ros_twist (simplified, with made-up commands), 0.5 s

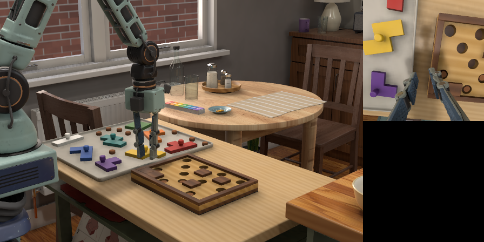R 406 -43 68, 0 -1 -100, 36 -93 1, 29. Base. Camera -434 -1195 578, 62 73 -29, 76 -65 -1

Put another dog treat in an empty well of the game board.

twist: {linear: {x: 0.007, y: 0.217, z: 0.002}, angular: {x: 0.02, y: 0.00, z: -0.63}}
gripper: {position: 0.030}
cmd_vel: {linear: {x: 0.000, y: 0.000}, angular: {z: 0.000}}
